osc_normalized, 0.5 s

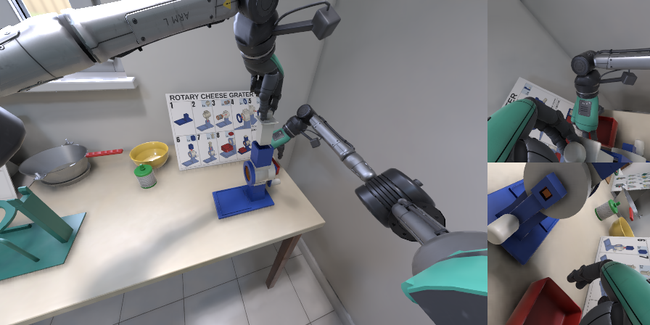R 624 -324 65, 25 -1 -97, 1 100 -1, 96, tips 15 -11 123, 24 104 125, 6 105 125, -10 40 66, -22 39 59. L 507 -223 317, 2 0 -100, -69 72 -2, 17, tips 16 -30 124, 23 -63 125, 6 -59 125, -10 -43 56, -22 -42 51. Base. Camera 159 -31 470, 72 -30 -62, -33 -94 6

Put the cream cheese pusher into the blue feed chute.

[0.000, 0.000, 0.000, 0.000, 0.000, 0.000, -1.00, 0.000, 0.000, 0.000, 0.000, 0.000, 0.000, 0.000, 0.000, 0.000, 0.000, 0.000, 0.000, 0.000, 0.000, 0.000, -0.013, 0.002, -0.130, 0.000, 0.000, 0.000, 0.97, 0.000, 0.000, 0.000, 0.000, 0.000, 0.000, 0.000, 0.000, 0.000, 0.000, 0.000, 0.000, 0.000, 0.000, 0.000, 0.000, 0.000, 0.000]
